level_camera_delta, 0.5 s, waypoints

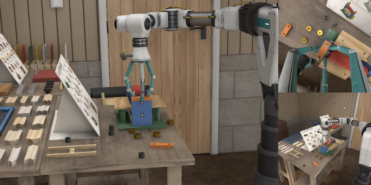R -4 460 1795, 0 100 -5, -12 5 99, 44, tips 0 -30 199, 23 15 199, -23 15 199. Base. Camera 588, -1 24 97, 100 2 0

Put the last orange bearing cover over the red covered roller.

R501460493500502500505t500499501i504500501m496501500 B500500500
